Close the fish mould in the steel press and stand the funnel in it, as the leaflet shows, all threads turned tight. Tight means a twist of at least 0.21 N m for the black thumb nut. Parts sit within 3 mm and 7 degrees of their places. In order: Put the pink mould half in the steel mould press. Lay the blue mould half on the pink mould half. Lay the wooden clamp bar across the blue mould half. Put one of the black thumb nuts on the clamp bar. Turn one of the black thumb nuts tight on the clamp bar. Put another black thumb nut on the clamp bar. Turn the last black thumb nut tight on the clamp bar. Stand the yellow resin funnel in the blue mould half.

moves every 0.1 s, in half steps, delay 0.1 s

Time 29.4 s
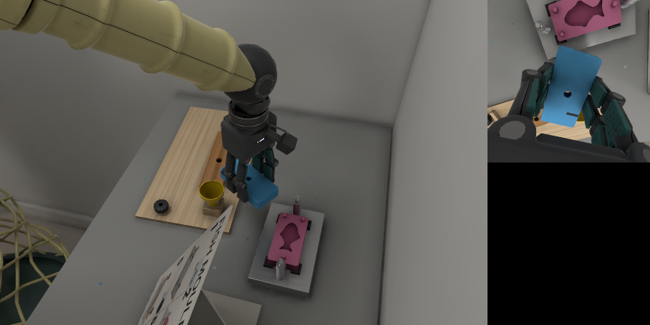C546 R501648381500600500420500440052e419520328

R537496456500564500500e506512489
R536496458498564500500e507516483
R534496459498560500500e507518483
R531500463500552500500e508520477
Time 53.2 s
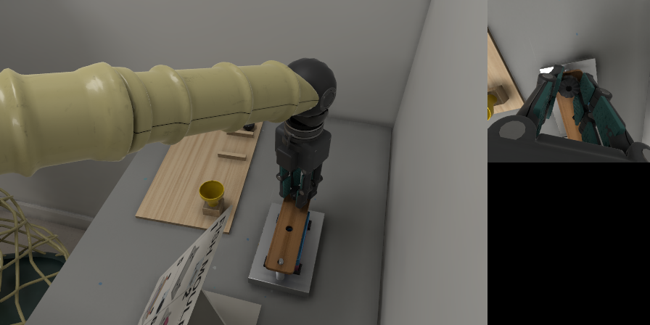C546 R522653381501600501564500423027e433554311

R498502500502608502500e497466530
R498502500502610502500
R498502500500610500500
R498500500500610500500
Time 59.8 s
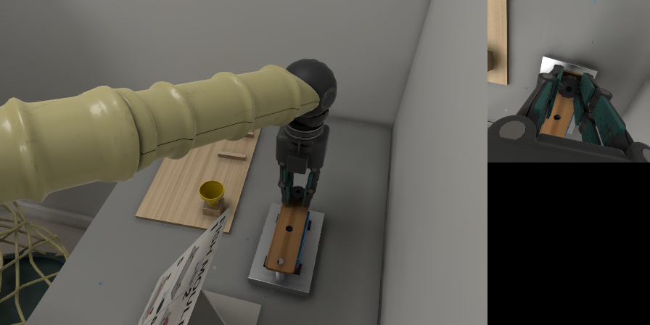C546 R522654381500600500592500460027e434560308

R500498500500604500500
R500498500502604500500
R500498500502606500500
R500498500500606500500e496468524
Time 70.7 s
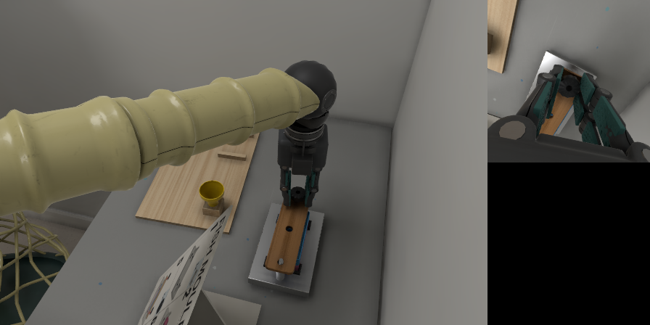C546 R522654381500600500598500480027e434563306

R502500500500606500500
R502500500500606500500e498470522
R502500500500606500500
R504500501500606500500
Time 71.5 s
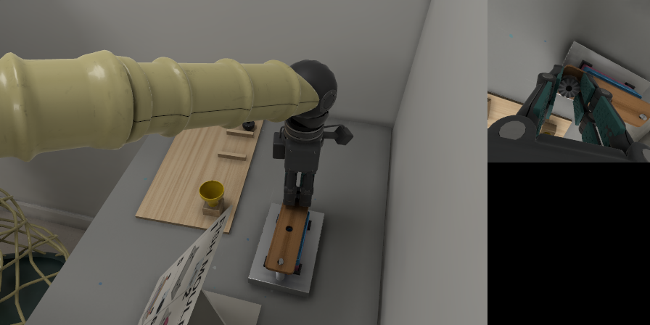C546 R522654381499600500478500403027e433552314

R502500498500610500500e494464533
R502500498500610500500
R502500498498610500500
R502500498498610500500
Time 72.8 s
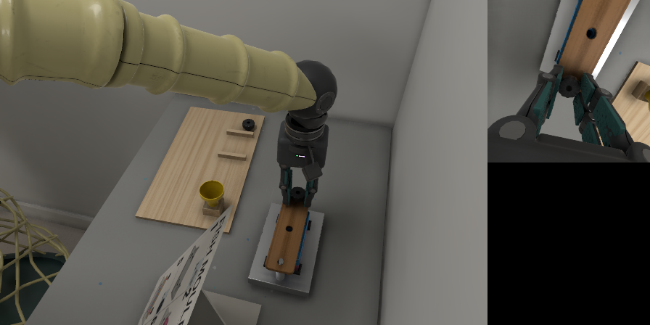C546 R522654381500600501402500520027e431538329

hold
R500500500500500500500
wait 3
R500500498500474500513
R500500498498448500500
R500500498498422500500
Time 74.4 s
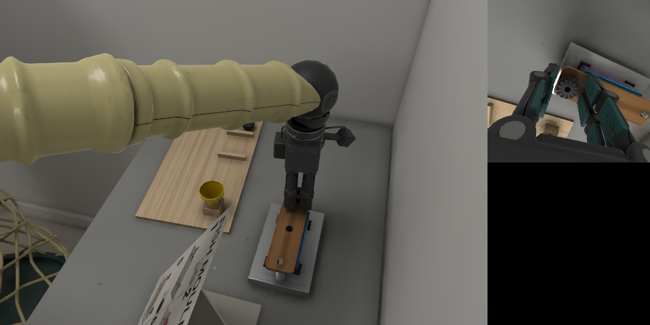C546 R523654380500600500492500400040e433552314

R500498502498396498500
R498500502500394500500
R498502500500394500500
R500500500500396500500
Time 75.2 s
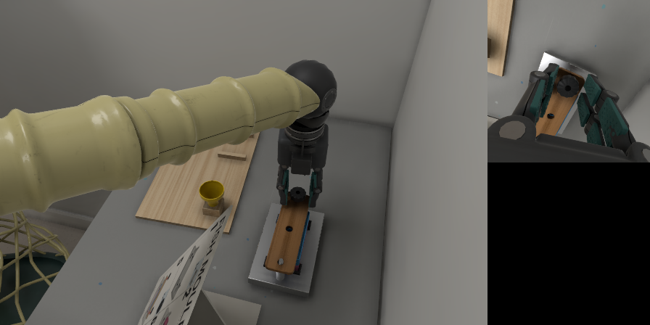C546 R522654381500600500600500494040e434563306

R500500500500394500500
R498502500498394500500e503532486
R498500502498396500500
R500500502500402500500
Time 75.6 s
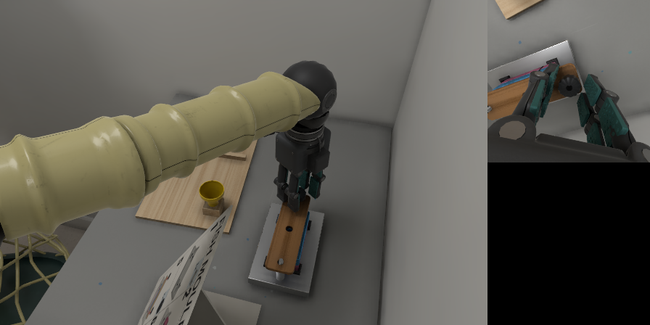C546 R522655381500600500574500567040e434568303

R500498502500420500500
R500500500500452500476
R500500502500502500500
R500500502500548500500e501484508
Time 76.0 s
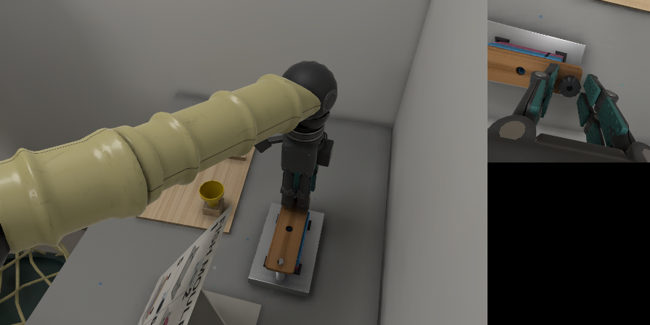C546 R522655381500600501535499594032e435572302

R498500500500580500500
R500500500500600500500
R500500500500606500500
R500500500500606500500e499476514
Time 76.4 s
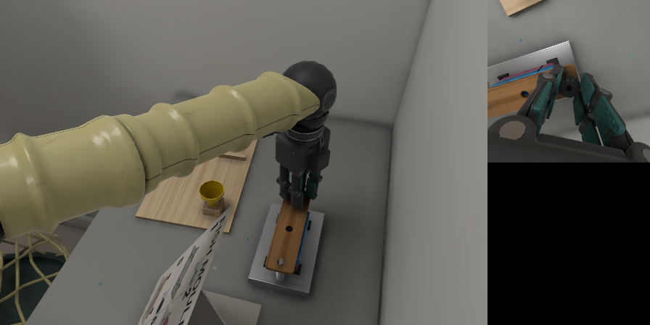C546 R522655381500600500583500555027e434568304

R500500500500604500500
R502500500502604500500
R502500500502606500500
R502500500500606500500
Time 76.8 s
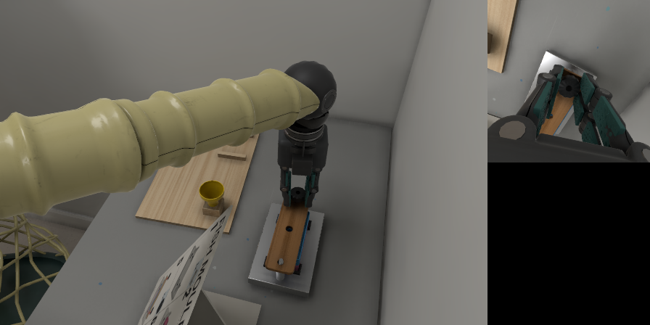C546 R522655381500600500598500480027e434564306

R502500500500606500500
R502500500500604500500e498470520
R502500500500604500500
R504498501500606500500
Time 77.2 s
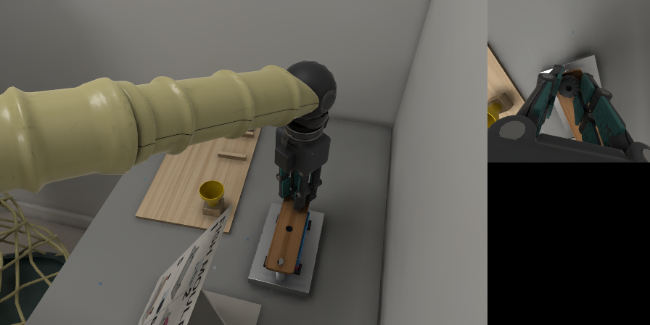C546 R522655381500600500554500416027e434558309

R504498501500606500500
R504498499500604500500
R504500499500606498500
R504500499500610498500
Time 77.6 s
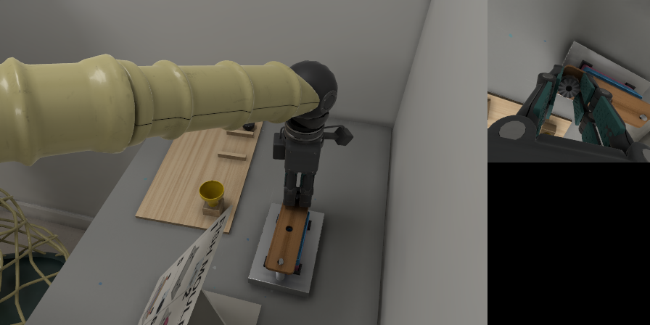C546 R522655381499600500478500402027e433553314

R504500499500610498500e494462533
R504500499500610500500
R502500498498610500500
R502500498498610500500
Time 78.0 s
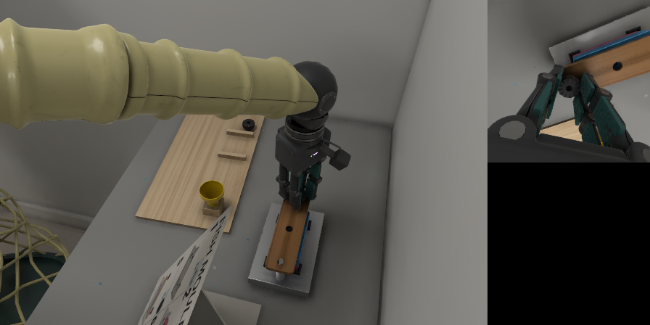C546 R522655381499600501413500451027e432546320

R502500498498598500500
R502500498498578500500
R502498498500550500500
hold
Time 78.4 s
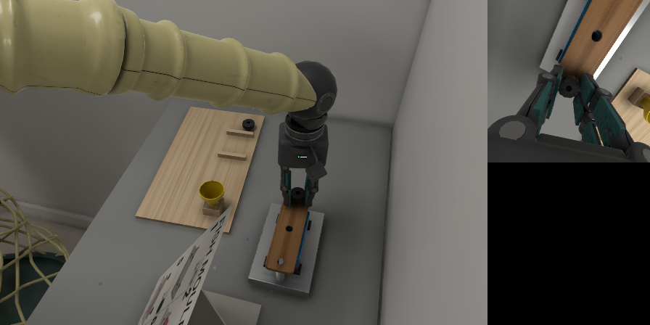C546 R522655381500600501401500515027e431540327

R503498496498504500500
hold
R500500500500500500500
hold
hold
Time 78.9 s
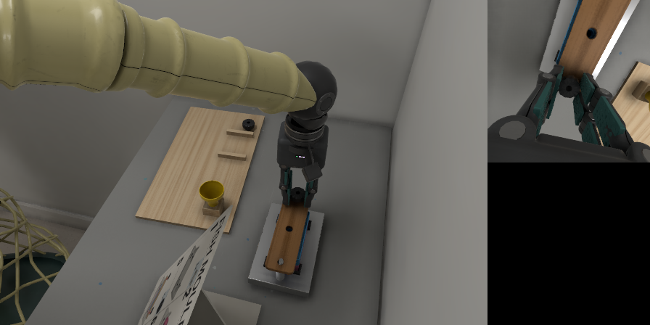C546 R522655381500600501402500520027e431539328

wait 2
R500500498498476500513
R501500496498450500500
R500500498500424500500
R500498500500404500500
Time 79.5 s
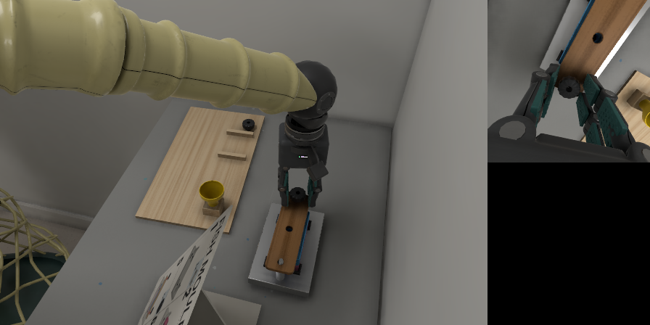C546 R522655381500600500400500502040e431541326

R500498500500396500500
R500500500500394500500
R500500502500394500500
R500500502500394500500
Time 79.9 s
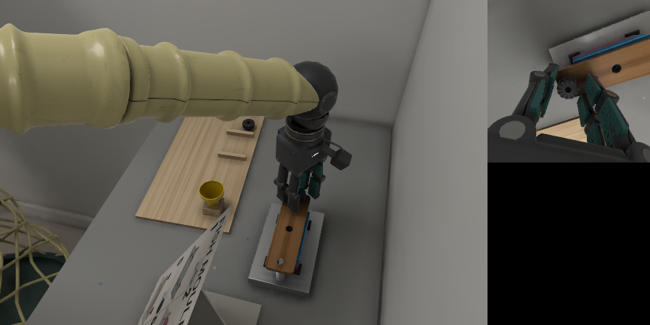C546 R523655380500600500426500432040e432548318

R500500502500394500500
R500500500500394500500
R500500500500394500500e501522482
R500500500500394498500
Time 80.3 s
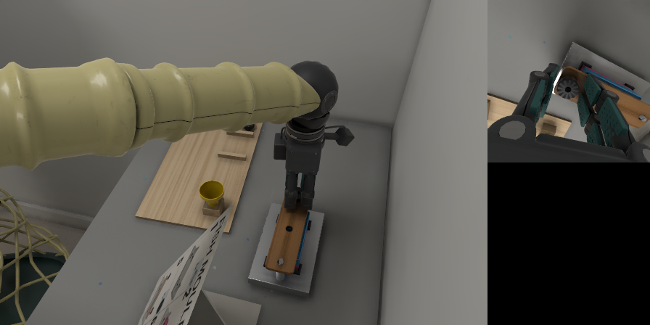C546 R522655381499600500498500400040e433554312

R498500502498394498500
R498500502498394500500
R500500502500394500500
R500500500500394500500
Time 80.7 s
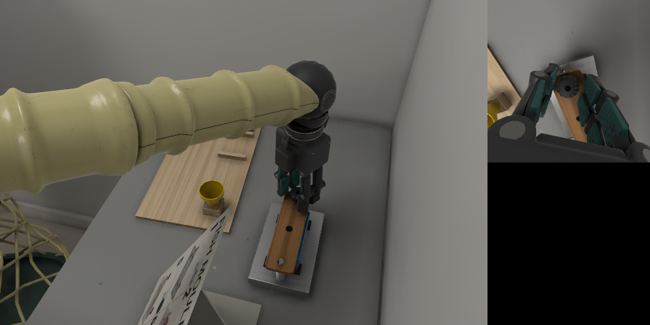C546 R522655381500600500570499429040e434559309

R500498500498394500500
R498500502498394500500
R500500502500396500500
R500500500500398500500
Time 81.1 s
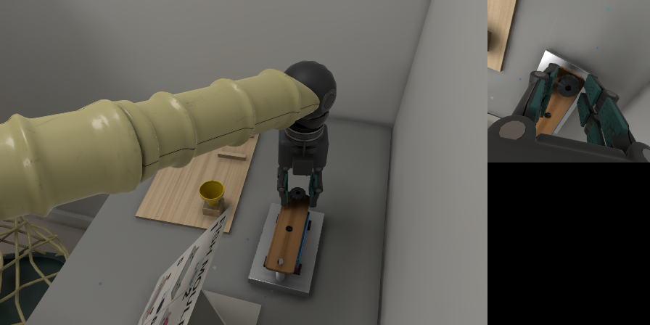C546 R522655381501600500600499501040e434564305

R500502500498398500500
R498500502498400500500
R500498502498400500500
R500500500500400500500
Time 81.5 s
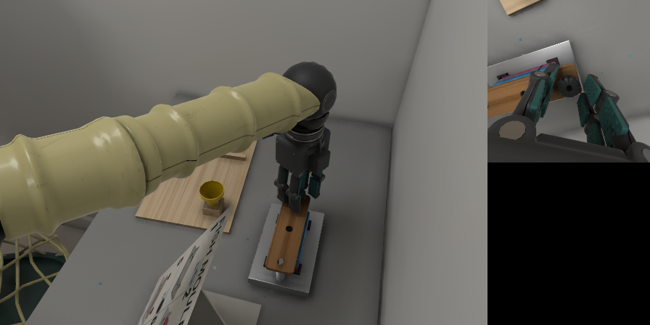C546 R522655381501600500571500571040e434569303

R500500500500412500500
R500500500498430500500
R498500502498456500500
R498500502500482500500
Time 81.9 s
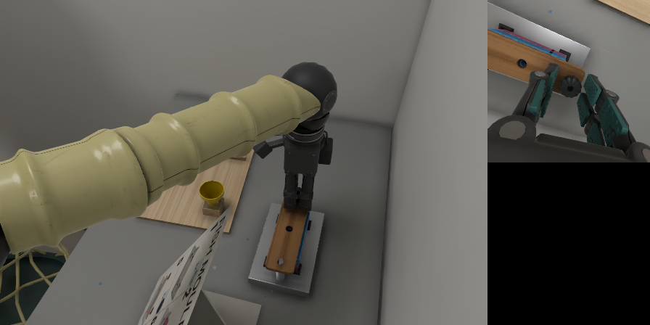C546 R522655380500600500513500599040e435572302

hold
hold
R500500502500522500476
R500500502500546500500
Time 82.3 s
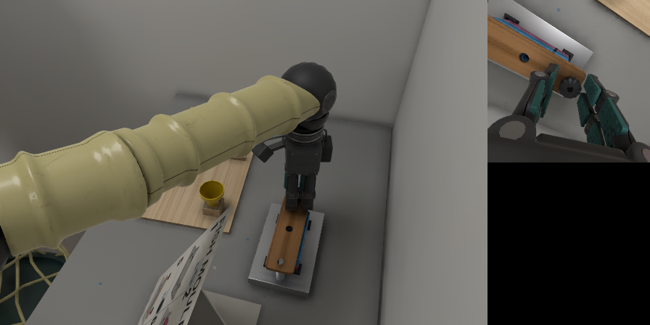C546 R522655380500600500505500600040e434572302

R500498502500570500500
R500498500500588500500
R500498500500596500500
R500498500502598500500
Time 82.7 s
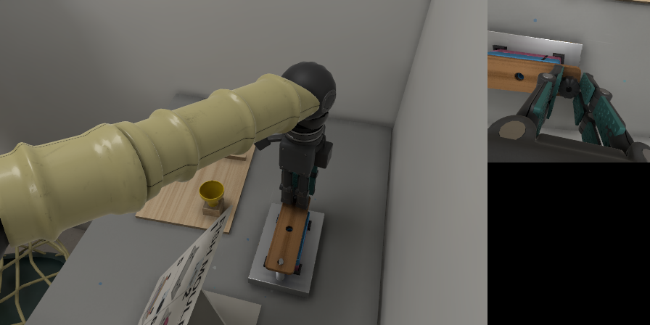C546 R522655381500600500552500586027e435570303

R500498500502598500500
R500498500502600500500
R500498500500600500500
R500498500500598500500
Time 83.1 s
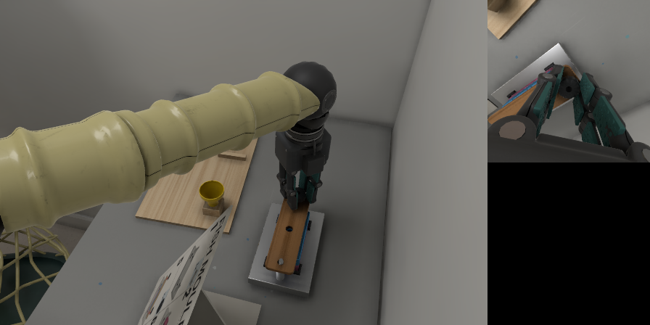C546 R522655381500600500596500528027e434566305

R500498500500598500500
R500498500500598500500
R500498500500598500500e496472513
R500498500500598500500
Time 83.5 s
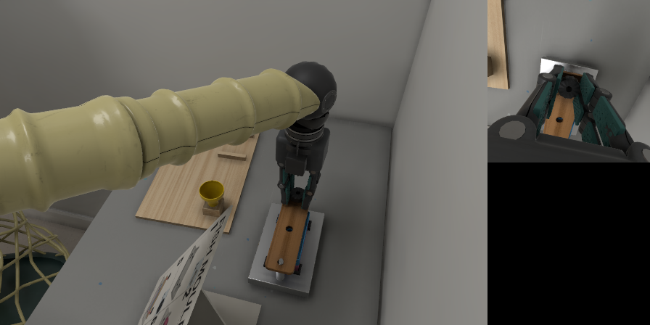C546 R522655381500600500589500455027e434562307

R500498500500598500500
R500498500500600500500
R500498500500600500500
R500498500500596500500
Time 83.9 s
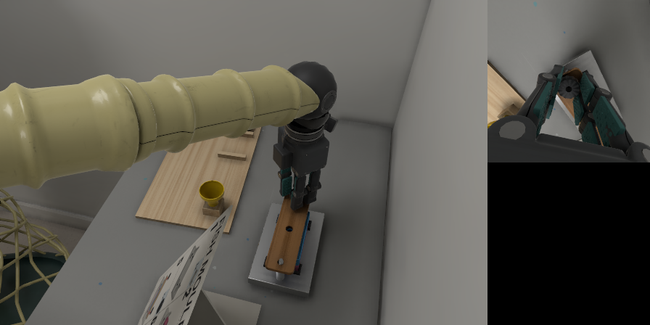C546 R522655381500600500535500406027e434557311

R500498500500584500500
R500498500502570498500
R500498500500564498500
R500498498500564500500e497478518
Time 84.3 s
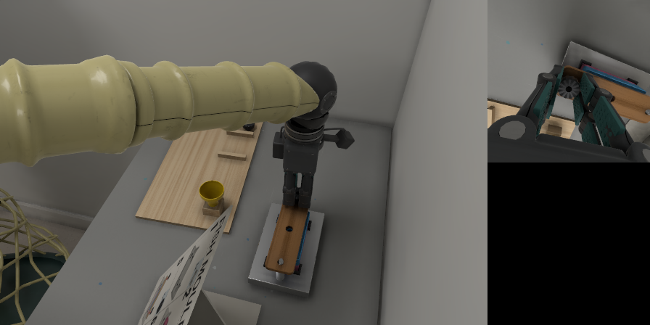C546 R522655381500600500473500404027e433553314

R500498500500564500500
R500498500500564500500
R500498500500564500500
R500498500500560500500
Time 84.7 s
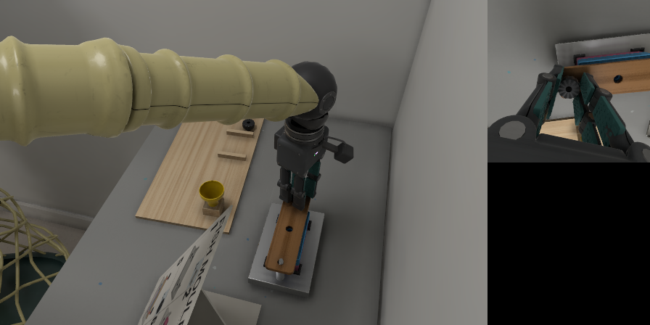C546 R522655381500600500431500427027e433548317

R500498500500546500500
R500498500500532500500
R500500500500498500500
hold
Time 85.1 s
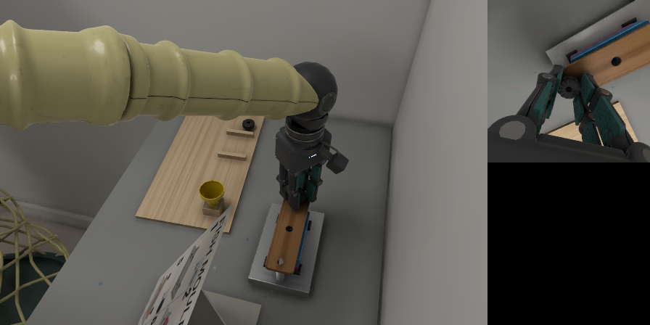C546 R522655381500600500411500454027e432546320

hold
hold
hold
R500500500500504500500
R500500500500508500500
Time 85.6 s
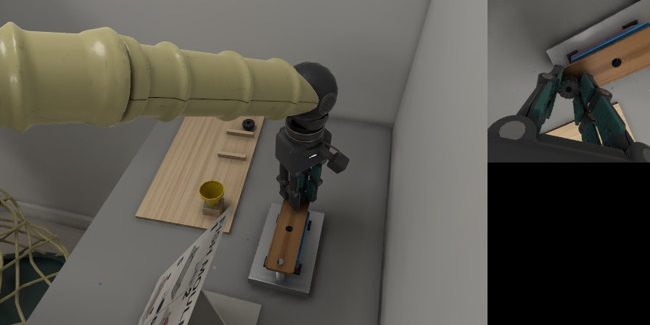C546 R522655381499600500413500450027e432546319

R500500500500508500500
hold
hold
R500500500500504500517
hold
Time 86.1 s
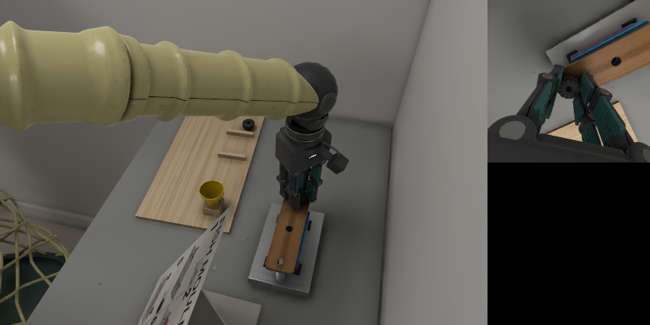C546 R522655381499600500412500452027e432546320

hold
hold
hold
hold
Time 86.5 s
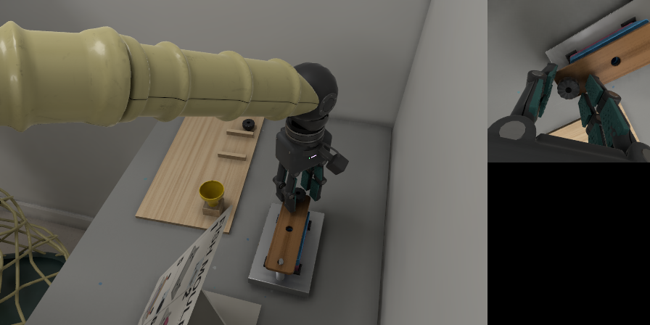C546 R522655381499600500411500453044e432546320

R500486502
R500472502500500500503
R497460508
R492458519500498500500
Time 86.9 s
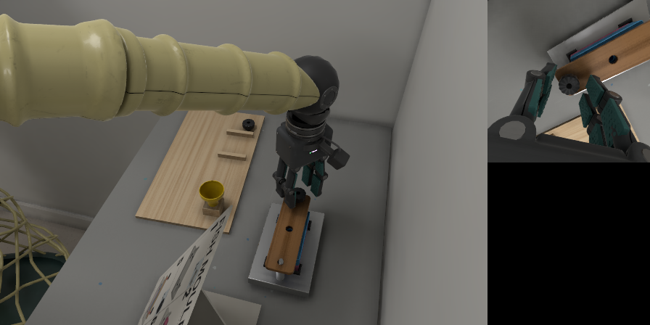C546 R522651381500600500411500454047e432545320

R486470542500496500500
R478484565500494500500
R471500590498490500500
R466512606498488500500
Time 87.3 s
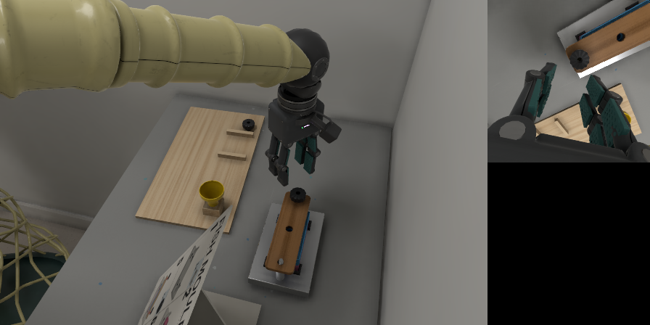C546 R519646392500600500413500450047e431541323

R463518613500488500500
R463518615502490500500
R461518613500488500500
R461518613500488500500
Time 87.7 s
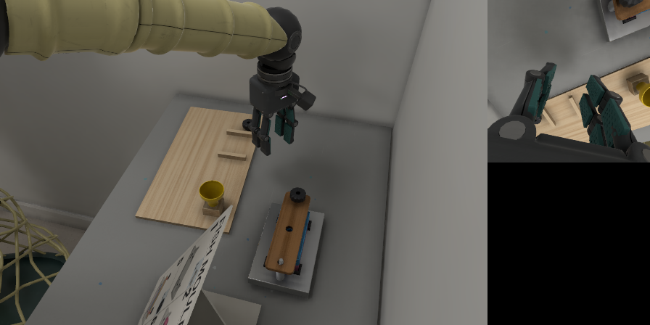C546 R511650416500600500418500443047e433541337

R464518609502490500500
R467518602502490500500e505508572
R471518590500490498500e504508568
R476518577500492498500e504512556
